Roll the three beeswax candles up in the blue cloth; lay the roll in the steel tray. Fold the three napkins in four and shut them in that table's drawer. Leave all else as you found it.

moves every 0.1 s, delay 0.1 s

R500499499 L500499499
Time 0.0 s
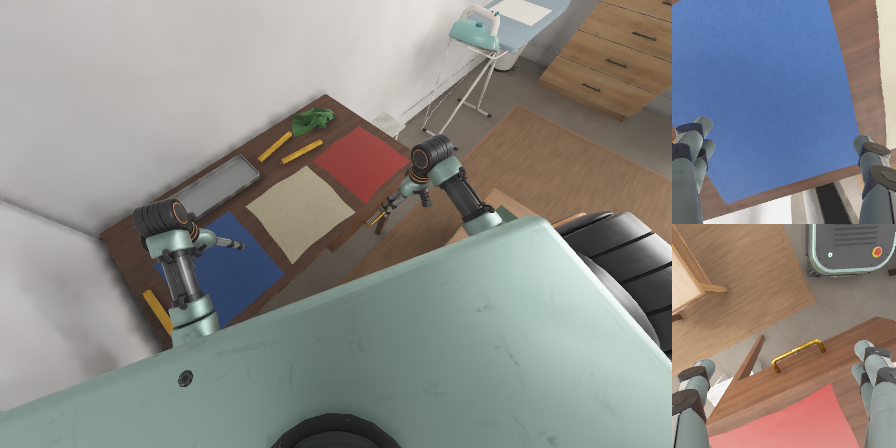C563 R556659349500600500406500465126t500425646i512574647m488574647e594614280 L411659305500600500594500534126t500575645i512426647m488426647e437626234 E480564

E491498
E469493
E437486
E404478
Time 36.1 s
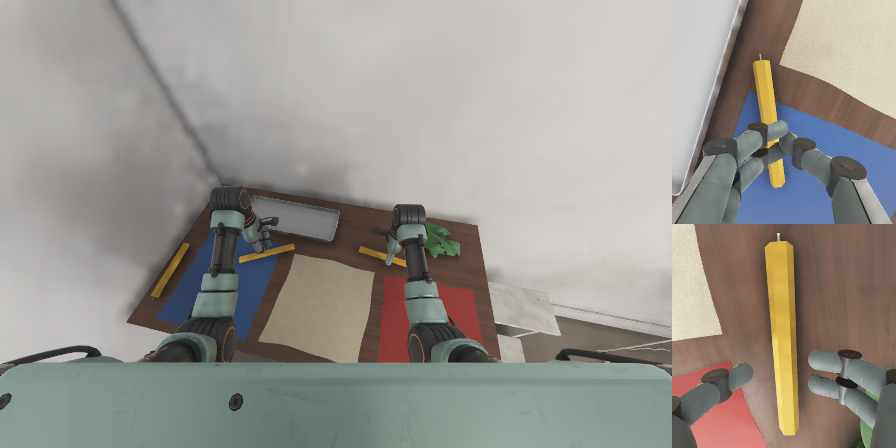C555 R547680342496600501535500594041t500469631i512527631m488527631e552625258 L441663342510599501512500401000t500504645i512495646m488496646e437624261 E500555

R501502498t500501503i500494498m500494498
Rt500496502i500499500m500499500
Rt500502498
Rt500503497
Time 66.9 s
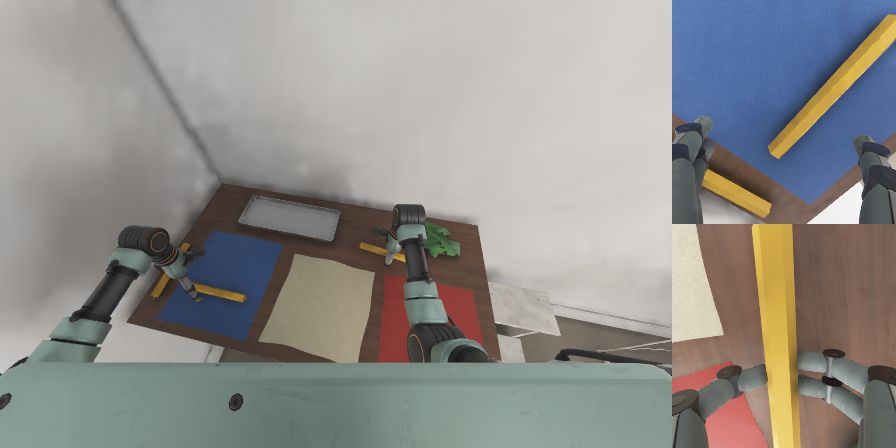C555 R547679342496600501535500594020t500479629i512517631m488516630e552625258 L387671319500600500546500411126t500576645i512426646m488426646e386606236 E500555

L490500503501486501500
L491500504501486501500
L491500504500486500500
L490500503500485500500
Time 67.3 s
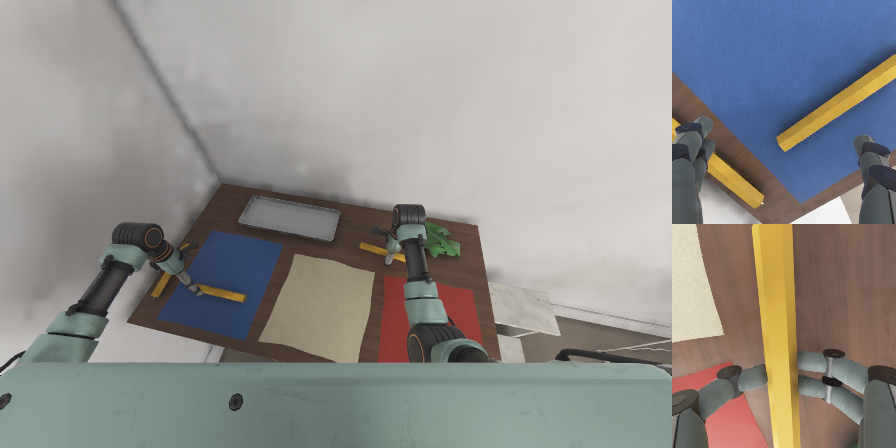C555 R547679342496600501535500594020t500479629i512517631m488516630e552625259 L382672321500600500566500425126t500576645i512426646m488426646e386606239 E500555

L490501504501485500500
L489501504501485501500
L490501503500485501500
L490501504500485500500
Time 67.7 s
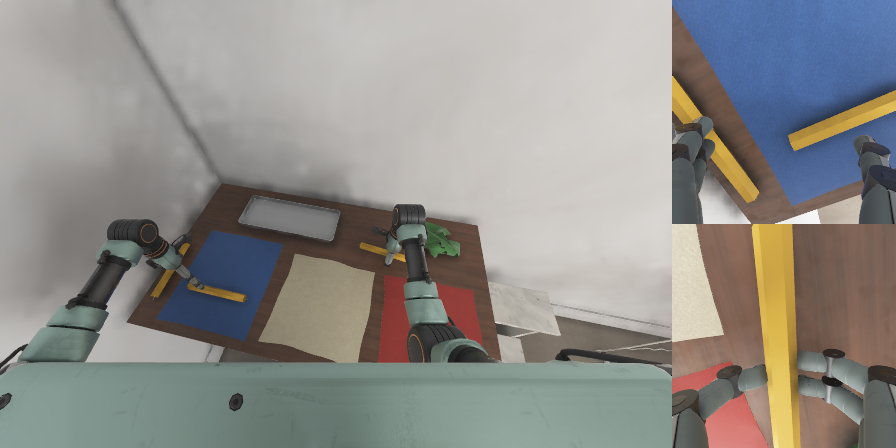C555 R547679342496600501535500594020t500479629i512517631m488516630e552625258 L378672324500600500581500442126t500576645i512426646m488426646e386606242 E500555

L490501504500485500500
L490501503501485501500
L491501503501486501500
L491500503501487501500
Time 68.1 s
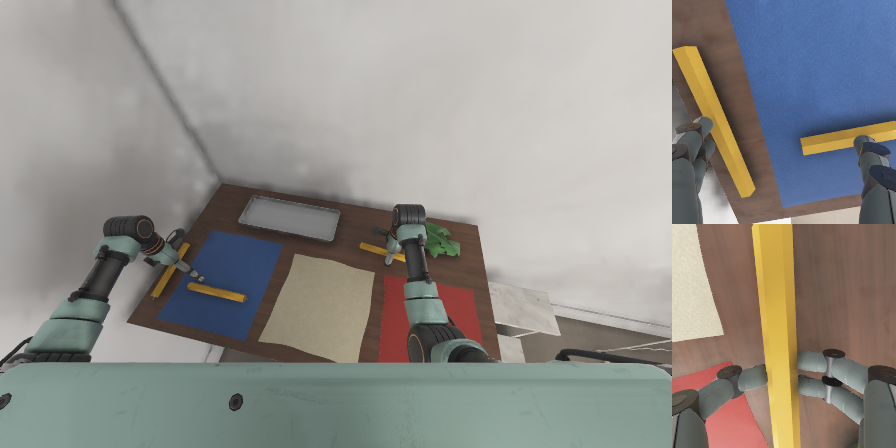C555 R547679342496600501535500594020t500479629i512517631m488516630e552625258 L373673327500600500592500462126t500576645i512426646m488426646e387606245 E500555

Ri500497498 L492500502500488500500
L493501502500489500500
L494501502501490501500
L495500501501492501500
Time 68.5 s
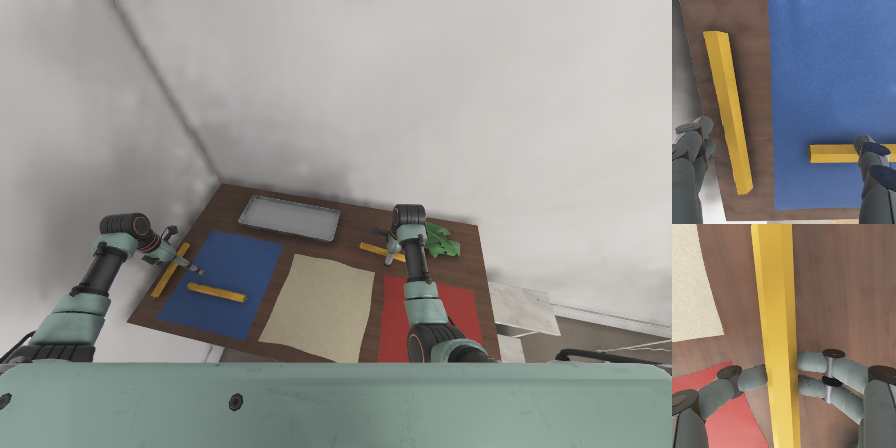C555 R547679342496600501535500594020t500479629i512516630m488516630e552625258 L370674328500600500597500476126t500576645i512426646m488426646e387606248 E500555

L497499499500495500500
hold
hold
L499503497
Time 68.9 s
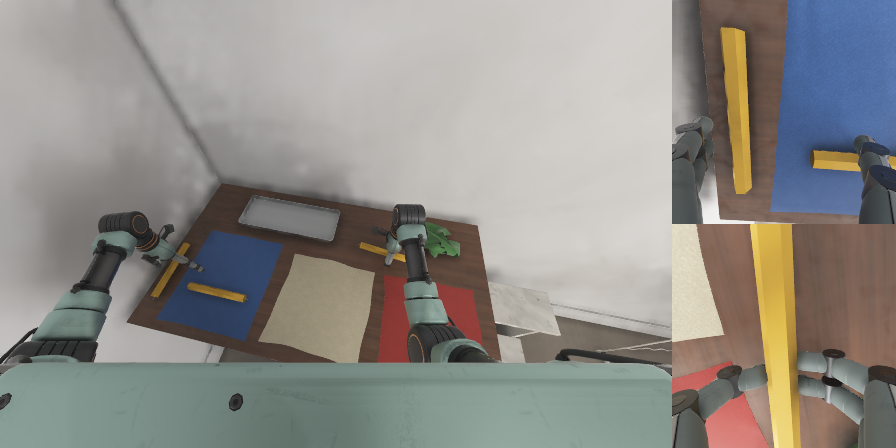C555 R547679342496600501535500594020t500479629i512516630m488516630e552625258 L369674329500600500598500482126t500576645i512426646m488426646e387606249 E500555

L498506497
L498508497
L498509497
L498509497501499501500
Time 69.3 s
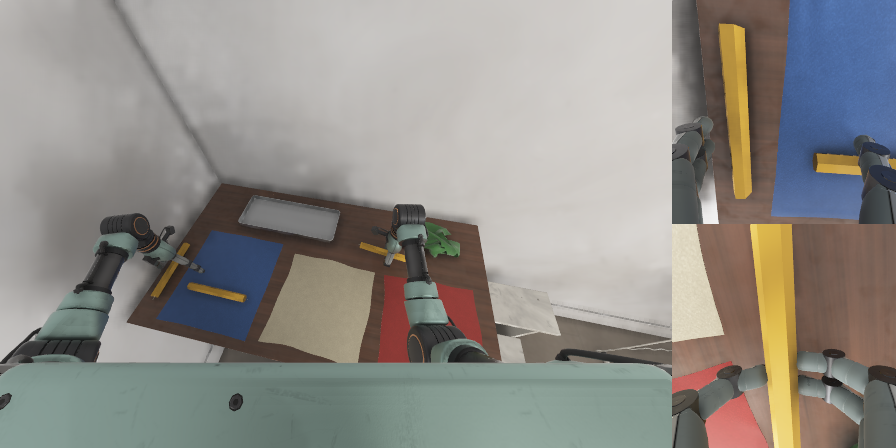C555 R547679342496600501535500594020t500479629i512516630m488516630e552625258 L368677329500600500598500482126t500576645i512426646m488426646e389607249 E500555

L498508497
L499507497
L500506497
L501505497
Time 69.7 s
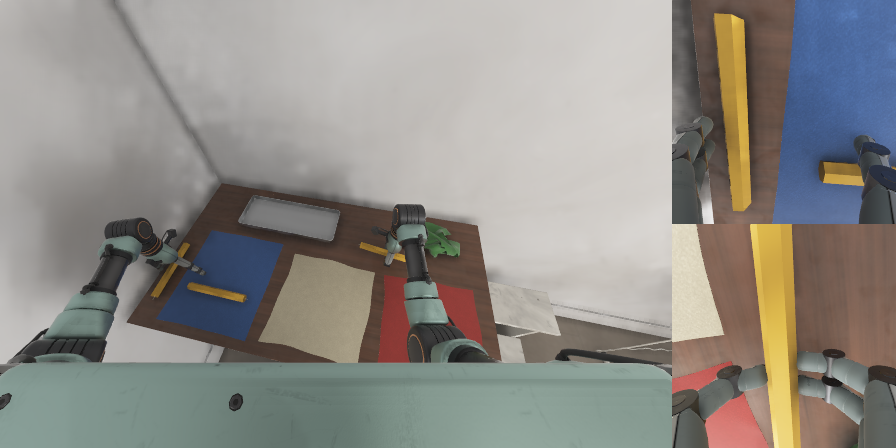C555 R547679342496600501535500594020t500479629i512516630m488516630e552625258 L368681329500600500598500482126t500576645i512426646m488426646e390608250 E500555

L500504498
L500503498
L500502498
hold
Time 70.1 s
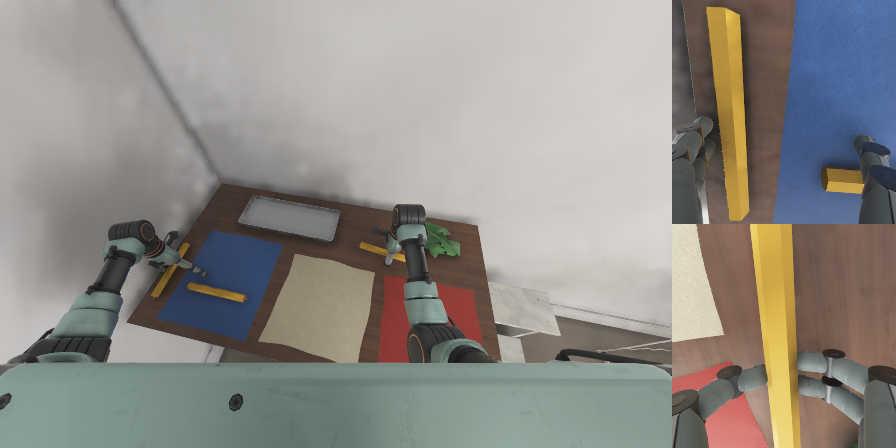C555 R547679342496600501535500594020t500479629i512516630m488516630e552625258 L368683329500600500598500482126t500576645i512426646m488426646e391608250 E500555

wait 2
Lt500498501i500502501m500501501
Lt500494502i500505502m500504502
Lt500498500i500501500m500501500
Lt500497501i500503501m500503501
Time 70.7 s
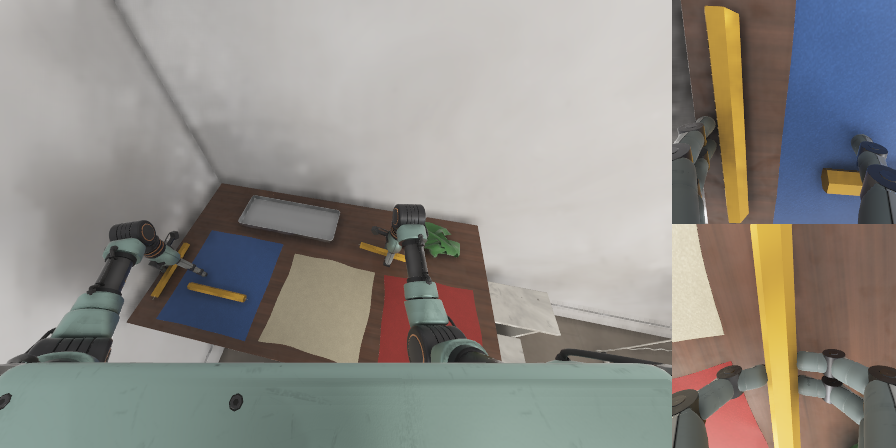C555 R547679342496600501535500594020t500479629i512516630m488516630e552625258 L368683329500600500598500482126t500572646i512429647m488428647e391608250 E500555

Lt500497501i500503501m500503501
Lt500499499i500501499m500501499
Lt500500499i500499500m500499500
Lt500497501i500502501m500502501
Lt500496501i500504501m500503501
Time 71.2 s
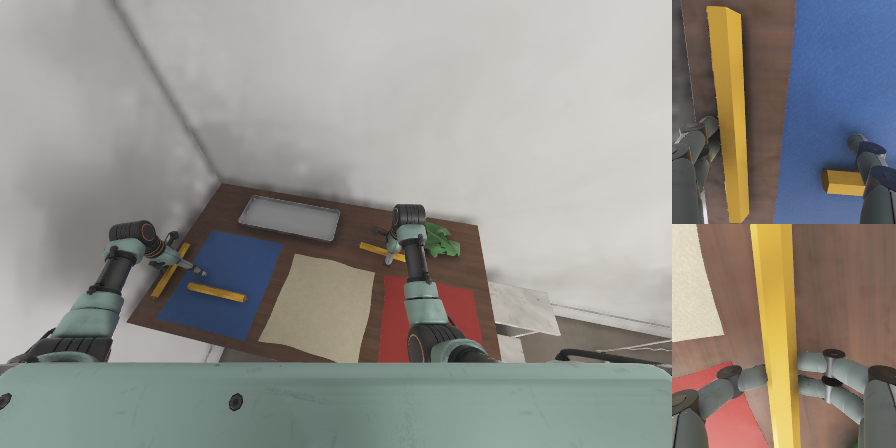C555 R547679342496600501535500594020t500479629i512516630m488516630e552625258 L368683329500600500598500482124t500570646i512430648m488429648e391608250 E500555

Lt500501499i500500499m500501499
Lt500501499i500498499m500498499
Lt500497500i500501500m500501500
Lm500501501
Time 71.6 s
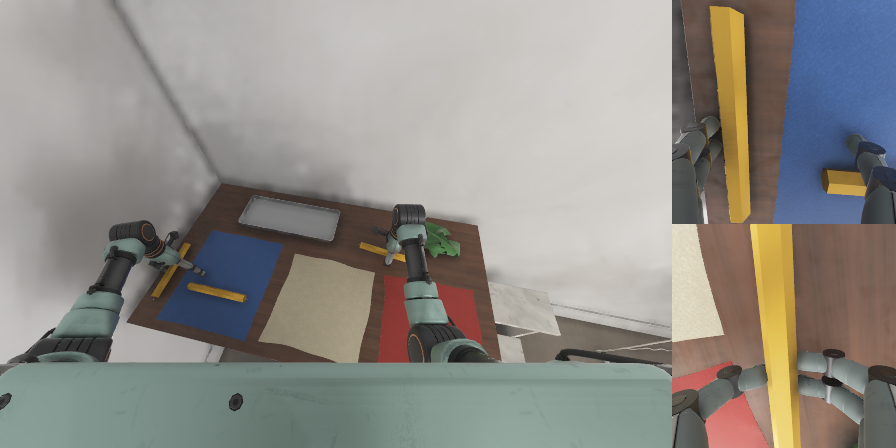C555 R547679342496600501535500594020t500479629i512516630m488516630e552625258 L368683329500600500598500482121t500568646i512431647m488430648e391608250 E500555

Lt500500499i500502499m500501499
Lt500501499i500499499m500499499
Lt500497500i500502500m500502500
Lt500495501i500503501m500503501
Lt500502499i500500499m500501499
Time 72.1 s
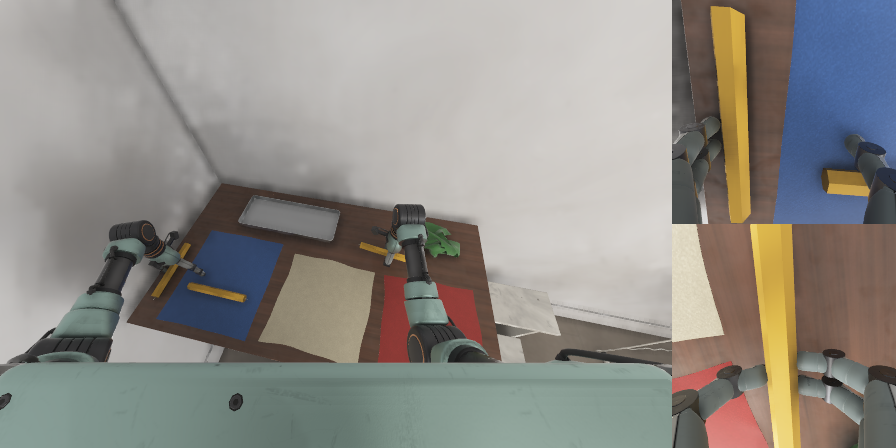C555 R547679342496600501535500594020t500479629i512516630m488516630e552625258 L368683329500600500598500482114t500564646i512434647m488433648e391608250 E500555

Lt500502499i500502499m500502499
Lt500502499m500502499
Lt500497500i500502500m500500501
Lt500499500i500501500m500501500
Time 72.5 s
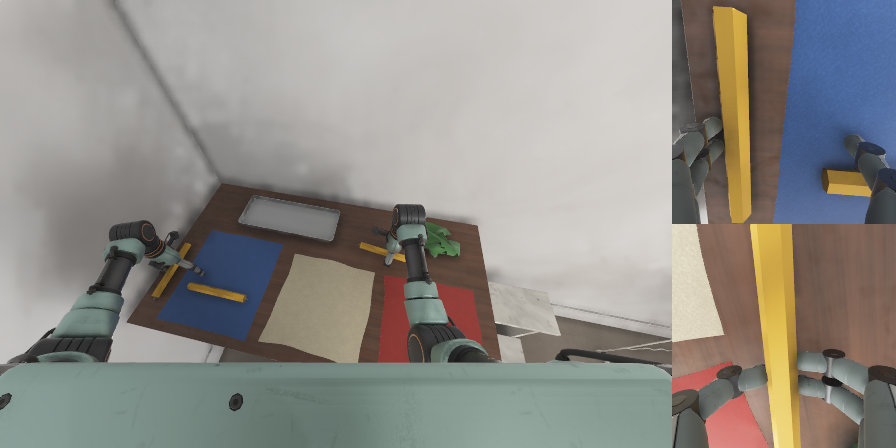C555 R547679342496600501535500594020t500479629i512516630m488516630e552625258 L368683329500600500598500482114t500566646i512435646m488435647e391608250 E500555

Lt500497501i500503501m500502500
Lt500499500i500503500m500501499
Lt500501500i500501500m500498499
Lt500497500i500503500m500501500
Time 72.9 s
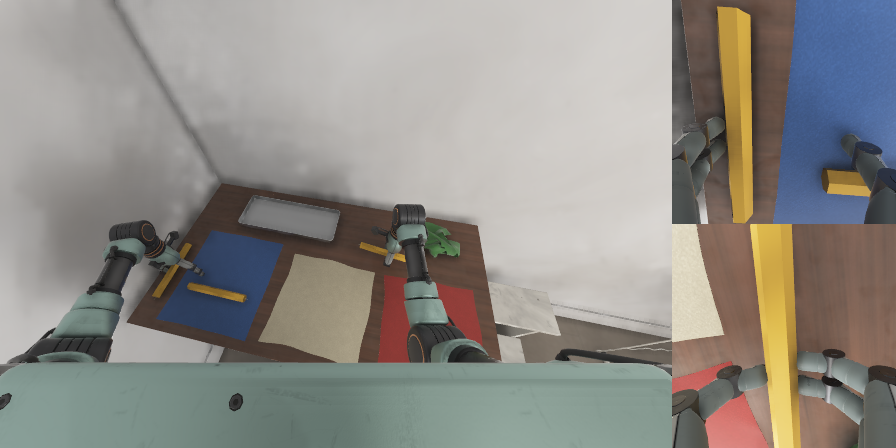C555 R547679342496600501535500594020t500479629i512516630m488516630e552625258 L368683329500600500598500482110t500564646i512438647m488436647e391608250 E500555

Lt500495501i500504501m500504501
Lt500494501i500505501
hold
Lm500502500
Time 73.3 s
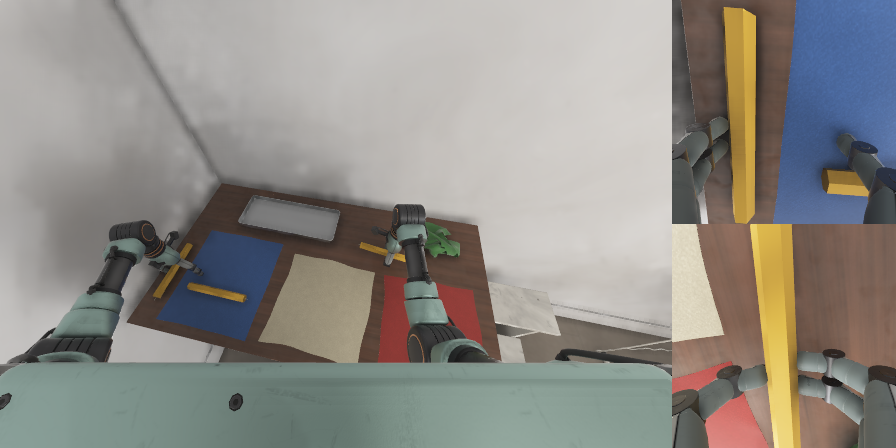C555 R547679342496600501535500594020t500479629i512516630m488516630e552625258 L368683329500600500598500482101t500558647i512441647m488439648e391608250 E500555

Lt500498500i500502500m500502500
Li500502500
Lt500498500i500503500m500502500
Lt500503499i500498499m500498499
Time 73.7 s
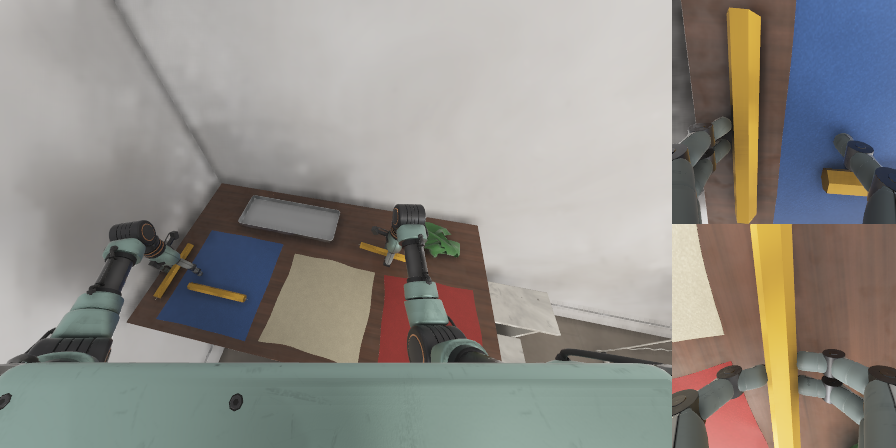C555 R547679342496600501535500594020t500479629i512516630m488516630e552625258 L368683329500600500598500482097t500556647i512444647m488441648e391608250 E500555

Lt500499499i500501500m500501500
Lt500497500i500503500m500503500
Lt500495500
Lt500501499i500499499m500498499
Lt500499500i500501500m500501500
